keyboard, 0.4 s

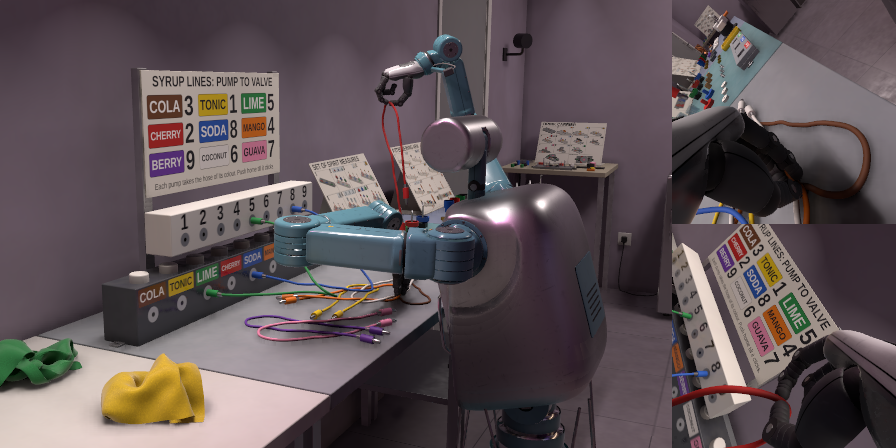R 135 61 2100, -34 93 13, -93 -31 -17, 0, tips 18 37 106, 22 53 108, 6 45 63. L 155 497 1828, -7 100 5, -45 2 -89, 0, tips 14 -42 123, 24 -56 125, 6 -54 125. Base. Camera 520, 0 18 98, 100 0 0

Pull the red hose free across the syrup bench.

-
